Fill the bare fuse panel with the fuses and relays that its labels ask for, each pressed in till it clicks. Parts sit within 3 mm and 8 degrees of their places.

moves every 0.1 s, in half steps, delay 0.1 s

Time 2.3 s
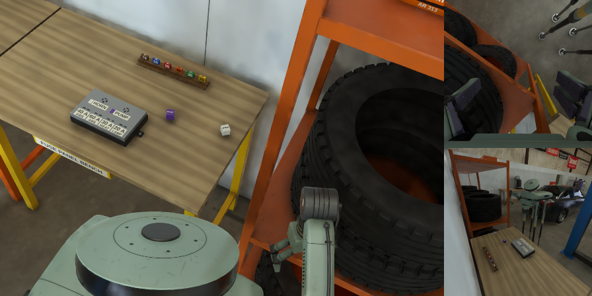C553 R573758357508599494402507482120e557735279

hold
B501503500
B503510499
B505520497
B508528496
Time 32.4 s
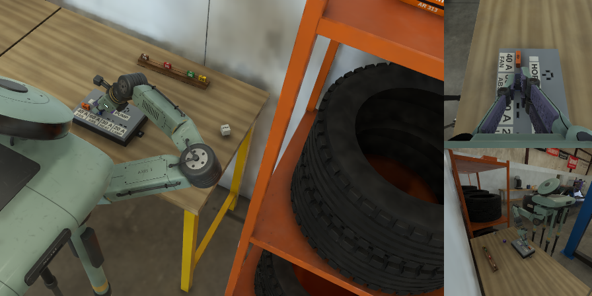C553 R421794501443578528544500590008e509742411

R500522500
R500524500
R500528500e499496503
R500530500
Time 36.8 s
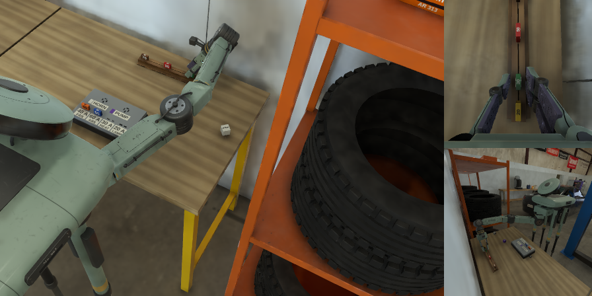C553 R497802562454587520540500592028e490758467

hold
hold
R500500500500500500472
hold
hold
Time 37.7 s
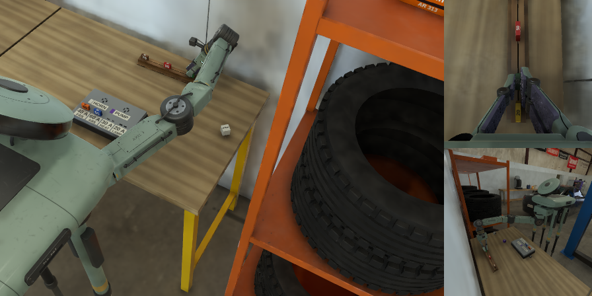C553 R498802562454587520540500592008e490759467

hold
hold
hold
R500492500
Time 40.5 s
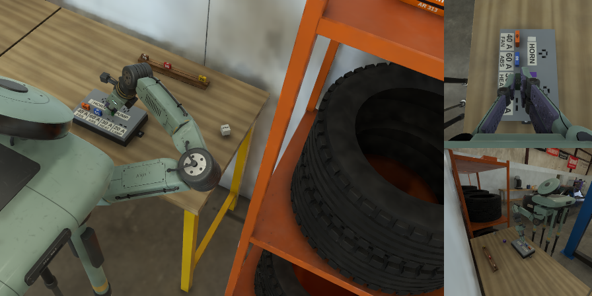C553 R432790496455587522544500590008e508740406

hold
hold
R500500500
hold
R500504500
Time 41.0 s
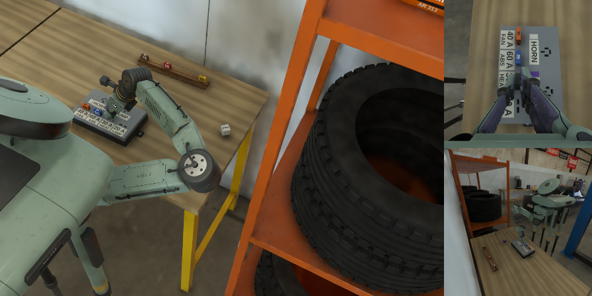C553 R432791495455587522544500590008e508740406

R500508500
R500510500
R500514500
R500516500
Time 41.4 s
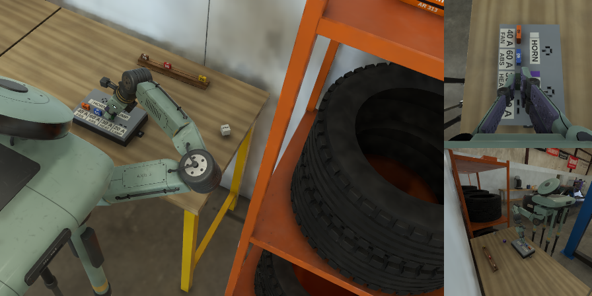C553 R432794496455587522543500590008e509741406

R500518500
R500520500
R500522500
R500522500
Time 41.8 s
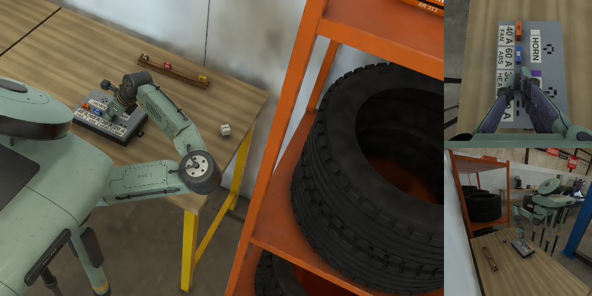C553 R432796496455586522543500590008e509742406

R500526500
R500530500
hold
hold
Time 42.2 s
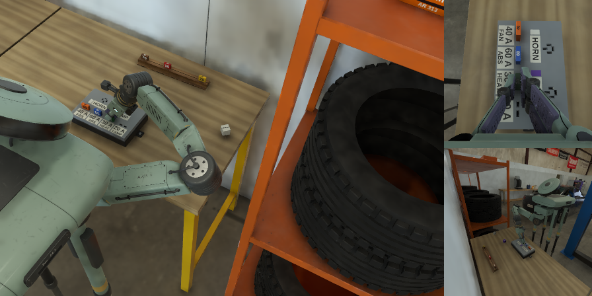C553 R432796496454586523544499590008e509743406

R500520500
R500510500
R500502500
R500498500
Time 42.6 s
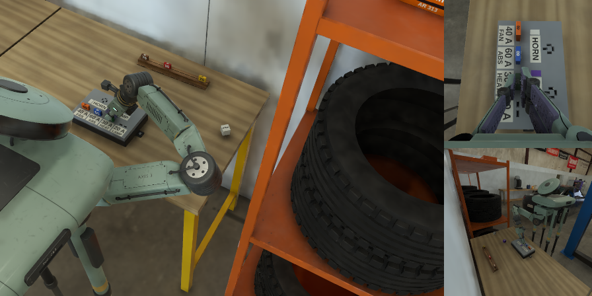C553 R432796496454586522544500590008e509743406

hold
hold
R500498500500500500510
R500498500500500500509
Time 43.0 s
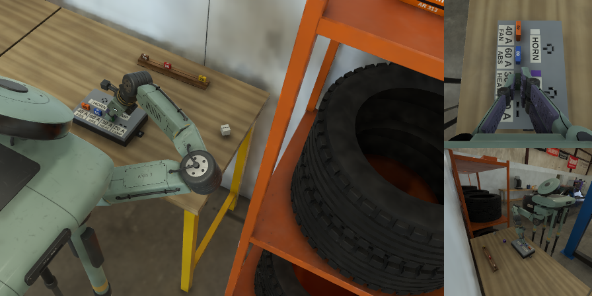C553 R432796496455586522544500590008e509743406

hold
hold
R500492500500500500505
R502476499
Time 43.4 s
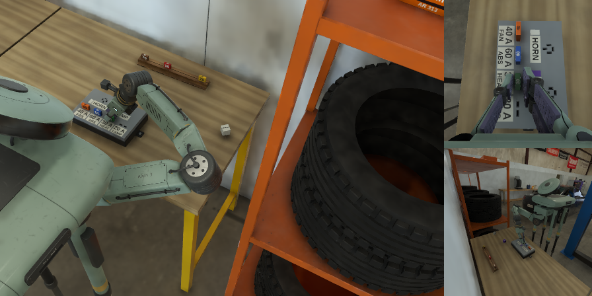C553 R432795496455586522543500590018e509742406

R515462510499500498510e494482501
R536452530e494482510
R557452549498500496500
R574466558498498496500
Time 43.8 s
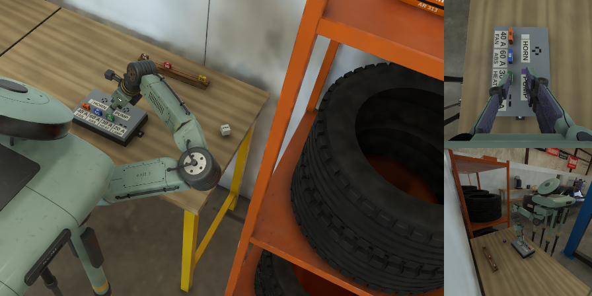C553 R439785502456587521544500590027e508739409

R579480564498498496500
R583488567497498495500
R583492567498498492500e494496548
R583496567499500494500e492496549
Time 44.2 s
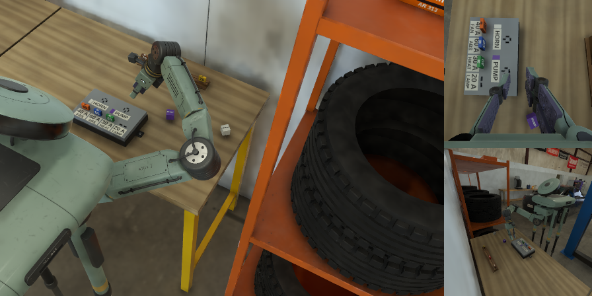C553 R457781516459589519542500591027e508741419

R587498570499500494500e491502557
R587502570498498492500e490508562
R584504569498498492500e484504565
R583506567499500494500e482506568
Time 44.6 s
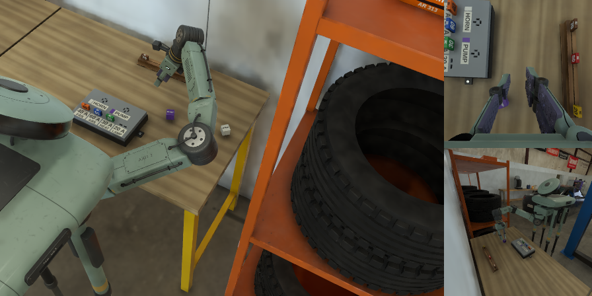C553 R476781531462591516541500591028e505742432

R584510569499500494500e477510573
R584516569498500492500e471516578
R583522567498498492500e463518583
R580530566499498494500e452520593
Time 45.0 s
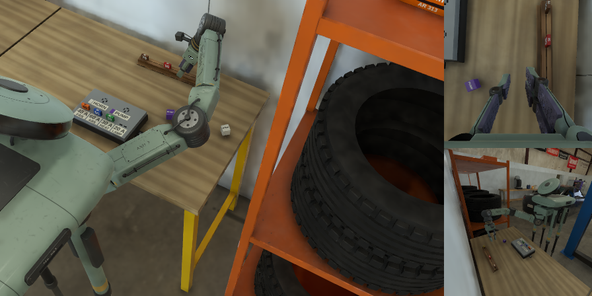C553 R495784546465593514539501592027e499745450

R572542559499500494500
R561554551501500493500
R542562537501500493500
R521560518
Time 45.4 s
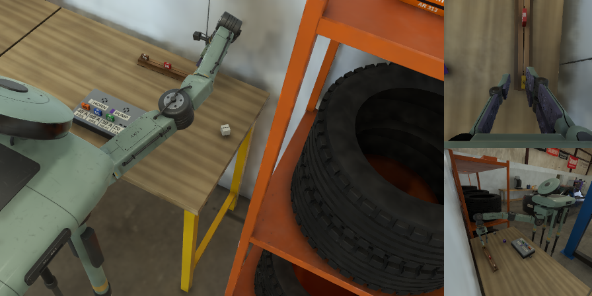C553 R508795556467594513539500592027e487752469

R510548506
R505532502
R501518502
R499508503
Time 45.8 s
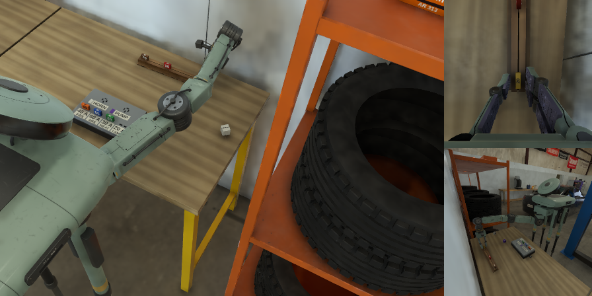C553 R509802557469594514539500592027e488756468

hold
hold
R500500500500500500472
hold
hold
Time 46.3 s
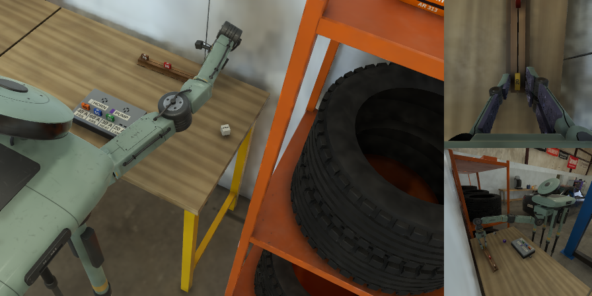C553 R509802557469594514539499592024e488756469

hold
hold
hold
hold
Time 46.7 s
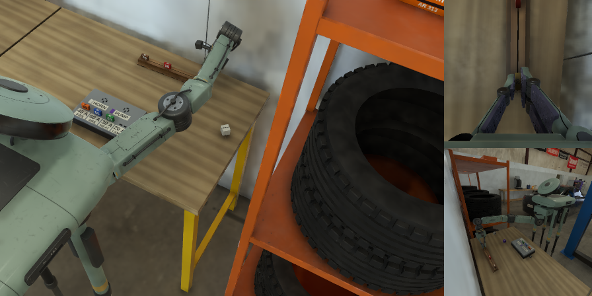C553 R509802557469594514539499592008e488756469

hold
R500498500
R500486500
R499468498
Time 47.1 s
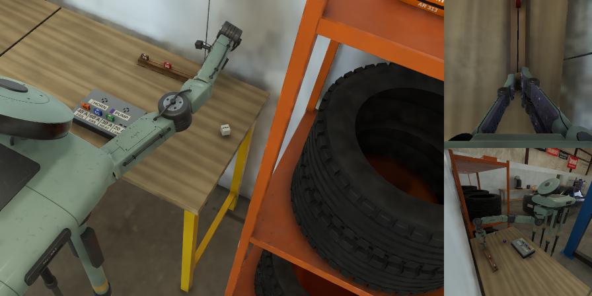C553 R509802557469594514539500592008e488756469

R491444491
R480428479e517458473
R465432464e537452442
R451446451499502503500
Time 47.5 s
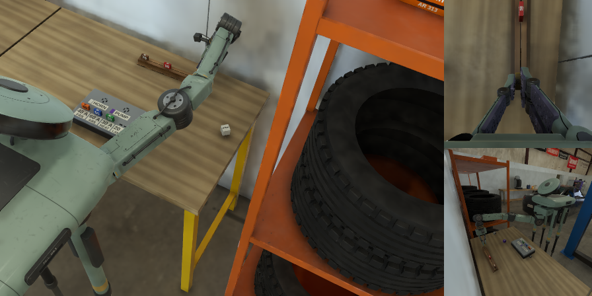C553 R506789554469594514539499592008e492748462

R440460439499502503500
R433468429
R429478425e536472409
R426484424499502503500e527472414
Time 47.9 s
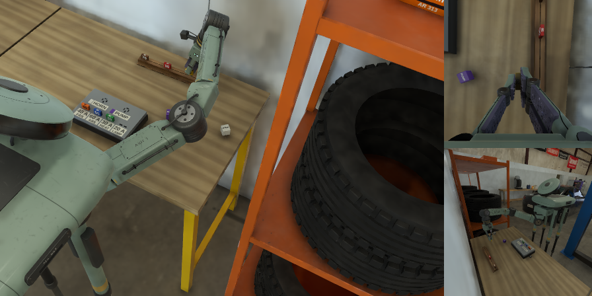C553 R492781541470594514540499592008e502741441

R424492425e523488424
R423496423e524512435
R426498424499502503500
R429500425
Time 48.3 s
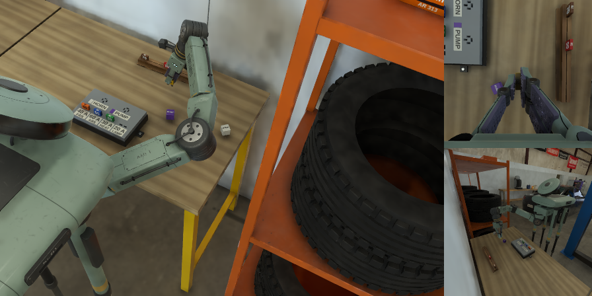C553 R476779524470594515541499591008e506740425

R426502424
R425506427498500501500e503490446
R426510428498502501500e500486448
R427514426e501492450
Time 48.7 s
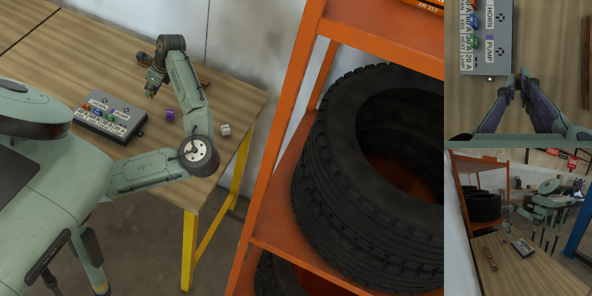C553 R460780508470594515543499590008e507738413

R431518430e502500456
R441526440499500503500e501504463
R456532455
R468536469
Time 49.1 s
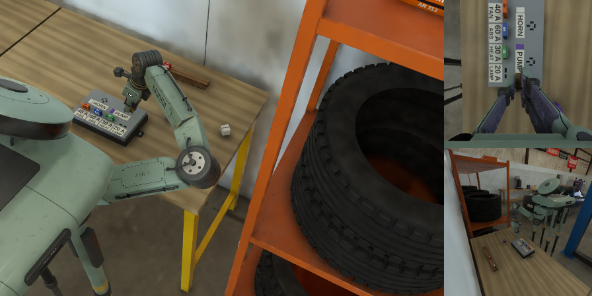C553 R446785493470594515544499590008e507738404

R482532483
R494524494
R499514498
hold
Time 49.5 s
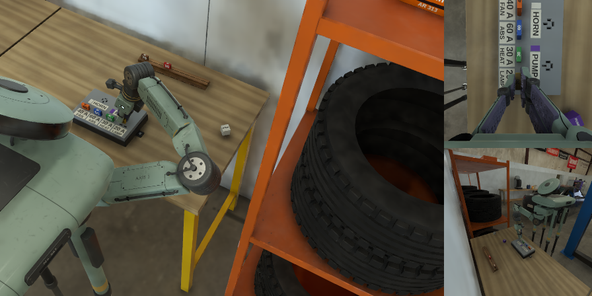C553 R443792490469594515543500590008e508740403

hold
R501504502500502500500
R501508502
R501512502
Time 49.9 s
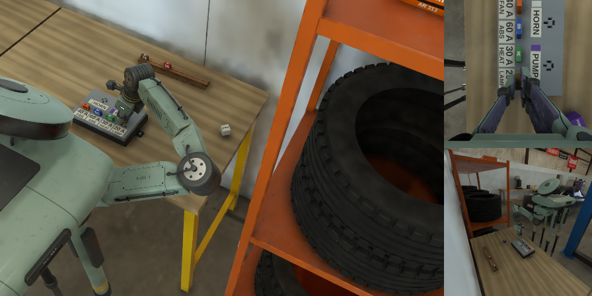C553 R443792490469594515544500590008e508740403

R500514500
R500516500
R500520500
R500522500
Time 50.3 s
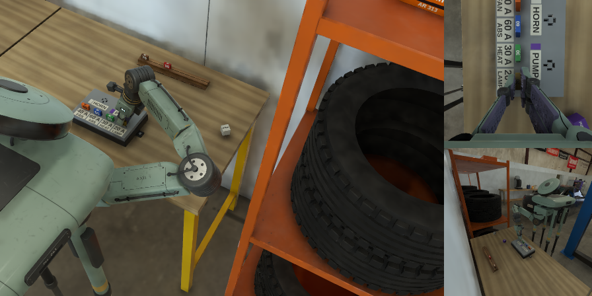C553 R443795490469594515544500590008e509742404

R500526500
R500530500
R500528500
R500528500
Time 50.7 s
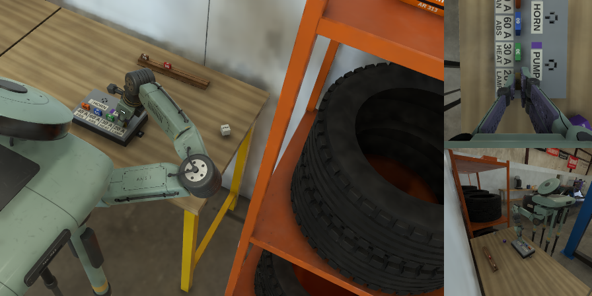C553 R443796490469594516544499590008e509742404

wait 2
R500518500
R500508500
R500502500
R500498500
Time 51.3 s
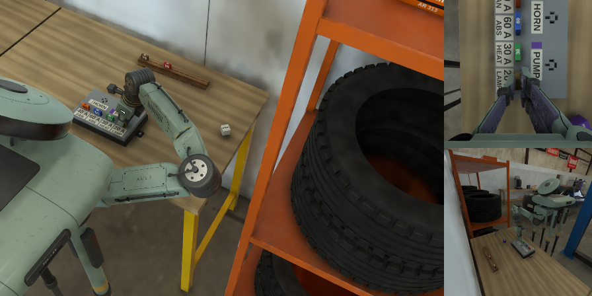C553 R443796490469594516544500590008e509742403

R500496500
Re496488502
hold
hold
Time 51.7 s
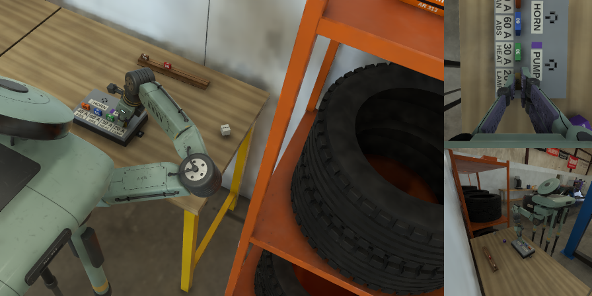C553 R443796490469594515544500590008e508741404

R500496500499500498510
R500496500500500500509
R502496499500500500500
hold
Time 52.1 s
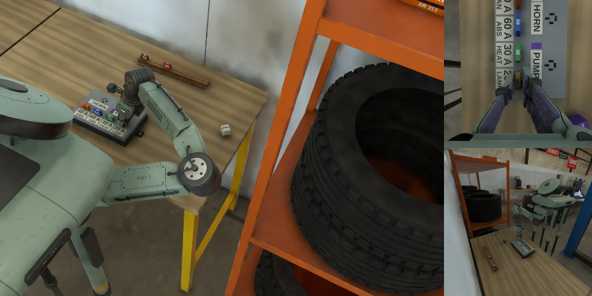C553 R443795490469594515544500590017e508741404

R500500500500500500505
R500486500
R504470500500500500535
R529456503500494500500
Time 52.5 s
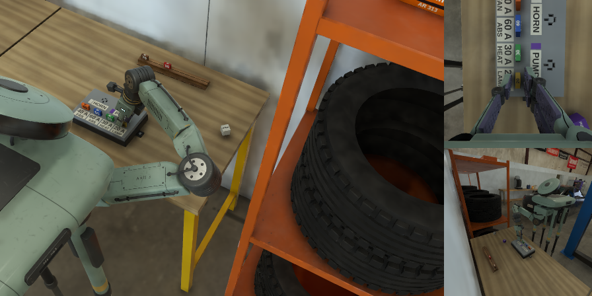C553 R443792490469594515544500590028e508740403

R554450503500488500500
R580456505501482502500
R595470509499478503500
R600484510499476503500e508526503
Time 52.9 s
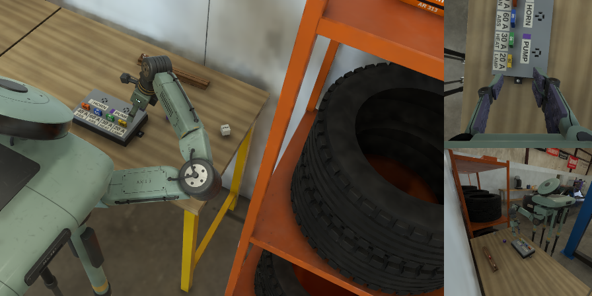C553 R459783492466593512533500595052e509745401

R604490508500474500500e506520508
R608494507500472500500e507522512
R607498509501470502500e506522524
R605502510501472502500e504512529
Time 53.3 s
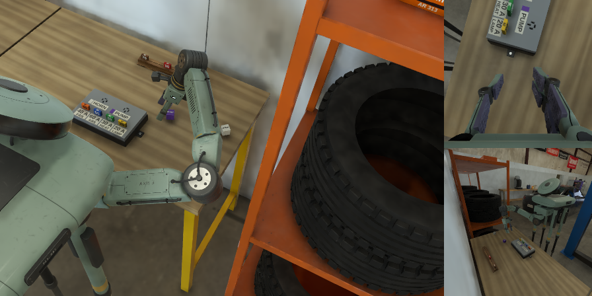C553 R482781493462593505512500599052e511750404

R607504509500472500500e498488530
R604508508500472500500e495480534
R606510507500472500500e494476544
R604516508498472501500e490474550
